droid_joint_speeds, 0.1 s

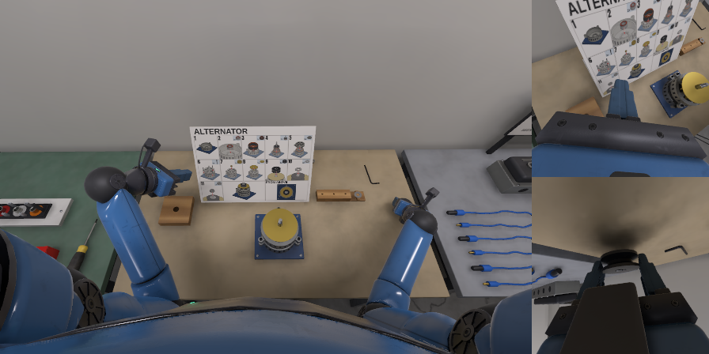R joints 33 2 89 8 -48 169, 526 -478 42, 63 -29 -73, 42 91 0, 58. L joints 29 -3 136 39 -104 139, 457 263 267, 59 -38 -71, -53 -85 0, 0. Torso joints 787. Base. Camera 100 5 848, 53 4 -84, 8 -100 0

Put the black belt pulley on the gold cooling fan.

[0.00, -0.02, 0.43, -0.04, -0.41, 0.07, 0.49, -0.01, 0.00, 0.00, -0.01, 0.00, 0.01, 1.00, 0.000, 0.000, 0.000, 0.00]
